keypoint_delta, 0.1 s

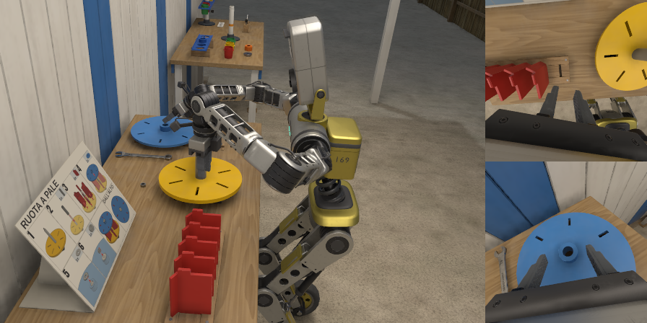R -268 816 1792, -69 67 28, 38 0 92, 74. L -74 673 1118, 0 100 0, 34 0 94, 30. Base. Camera 1766, 3 50 87, 100 -6 0

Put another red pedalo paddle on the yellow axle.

R500500500 L503509447491500502509500497 B500500500
